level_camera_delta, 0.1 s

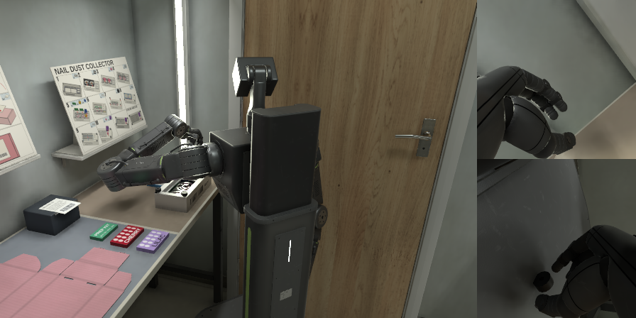R 129 1131 1140, -20 88 43, -91 0 -41, 19, tips 13 18 104, 13 61 105, 5 36 63, -8 34 56, -18 33 50. L -169 506 1448, 13 94 32, -34 35 -87, 23, tips 12 -21 104, 20 -57 105, 5 -57 106, -8 -34 55, -18 -33 50. Base. Camera 1400, 1 36 93, 100 -2 0

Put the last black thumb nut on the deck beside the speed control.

R500505500500500500501t500499500i500501500m500500500r500500500l500500499 L500500500t500499500m500500500r500500499l500500500
